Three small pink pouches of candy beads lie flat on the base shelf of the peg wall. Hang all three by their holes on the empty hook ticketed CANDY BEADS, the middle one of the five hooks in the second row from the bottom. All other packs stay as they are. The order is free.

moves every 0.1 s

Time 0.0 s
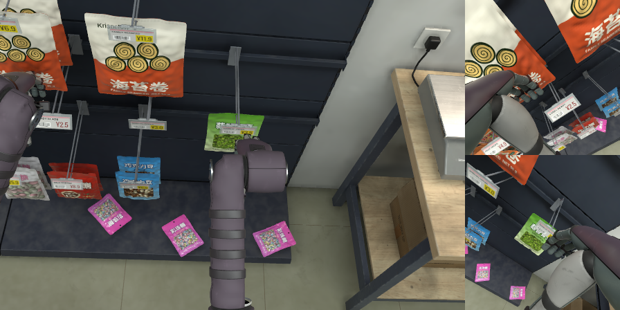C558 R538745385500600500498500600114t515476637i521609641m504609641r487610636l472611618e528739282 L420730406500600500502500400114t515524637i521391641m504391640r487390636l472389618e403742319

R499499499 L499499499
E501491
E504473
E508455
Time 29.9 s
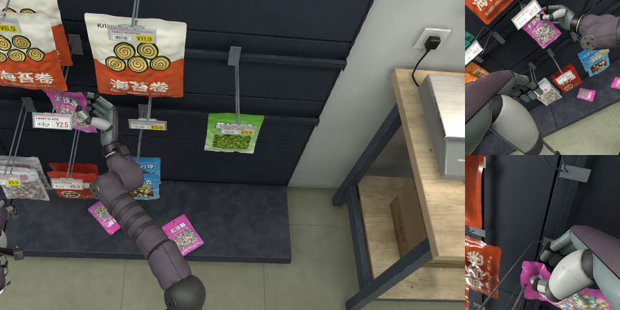C558 R430767447416454529533500594000t516535640i522550641m504548640r487543636l473546621e510790327 L408774348500600500511500401114t515524637i521391641m504391640r487390636l472389618e369786273

R501499499
Rt501505498i499497498m500500499r500503500l500503500
Rt501498500i499502499m500504500r500509501l500507500
Rt500492500i499506499m500507500r500513500l500511500
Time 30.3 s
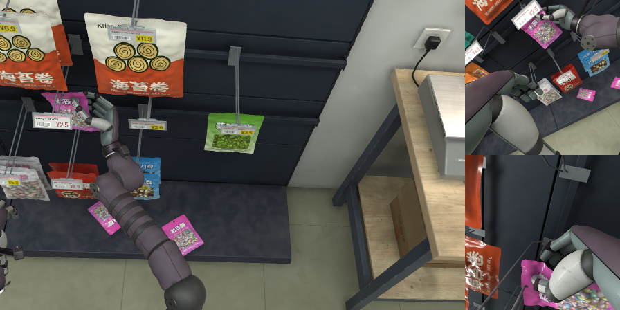C558 R431767447416454529533500594000t515536639i521551641m504551640r487547636l473549621e510790327 L408774348500600500511500401114t515524637i521391641m504391640r487390636l472389618e369786273

Rt500490501i500507500m500507501r500510500l500508500
Rm500504500r500506500l500508500
Ri500502500
hold
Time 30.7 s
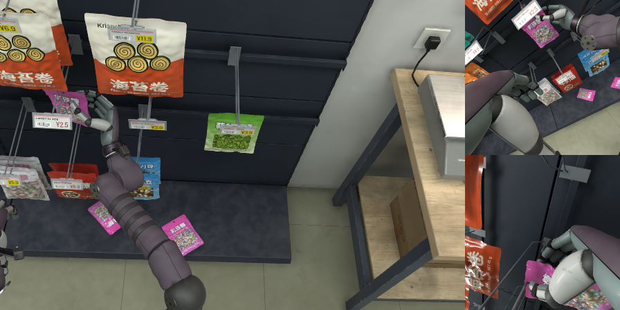C558 R431767447416454529533500594016t515527640i521558641m504557640r487558636l473560621e510790327 L408774348500600500511500401114t515524637i521391641m504391640r487390636l472389618e369786273

Rt500497500i500502500m500503500r500503500l500503500
R504501498t500496500i500504500m500504500r500504500l500504500
R508503497
R514506496
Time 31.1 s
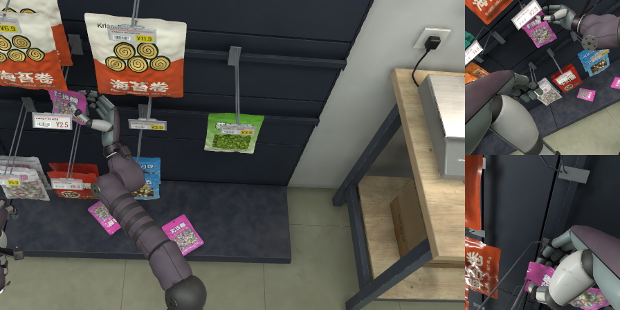C558 R432767447416454529533500594023t515523640i521561641m504561640r487562636l473565621e511790326 L408774348500600500511500401114t515524637i521391641m504391640r487390636l472389618e369786273

R519509494
R522511491
R524512488
R524512484
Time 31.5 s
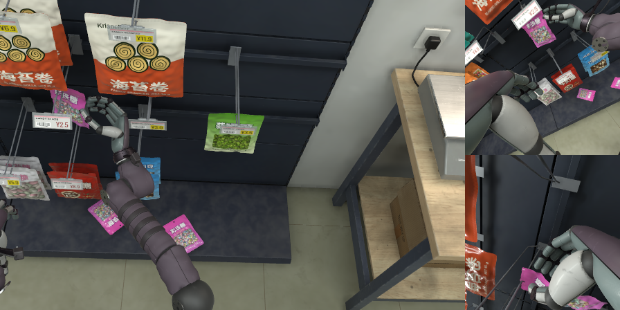C558 R439771444416454529533500594024t515523640i521562641m504561640r487562636l473565621e516789323 L408774348500600500511499401114t515524637i521391641m504391640r487390636l472389618e369786273

R524512480t500497500i500503500m500503500r500503500l500503500
R518515469t500494500i500506500m500506500r500506500l500506500
R510520457
R504524448
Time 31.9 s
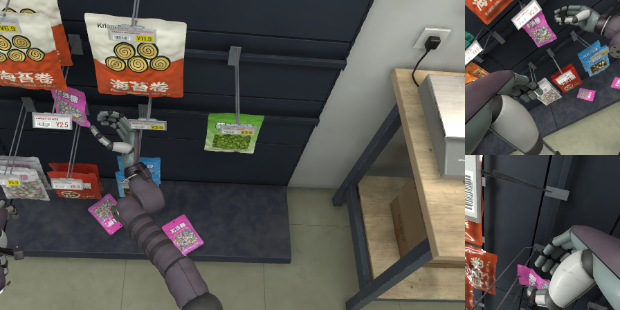C558 R446777434416454529533500594034t515518640i521567641m504567640r487567636l473570621e521786314 L408774348500600499511499401114t515524637i521391641m504391640r487390636l472389618e369786273

R501524446
R500520452
R500515462
R500509476
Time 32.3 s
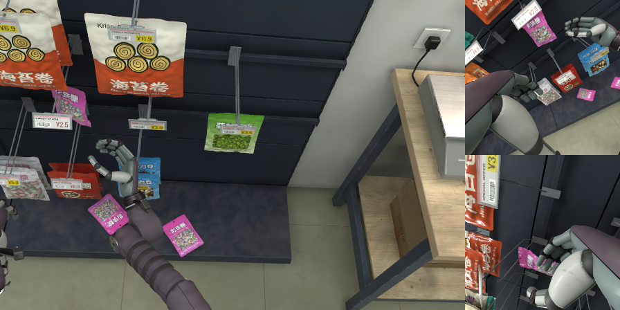C558 R446785417416454529533500594036t514517640i521568641m504567640r487568636l473571621e525783302 L408774348500600499511499401114t515524637i521391641m504391640r487390636l472389618e370786273

hold
hold
hold
hold
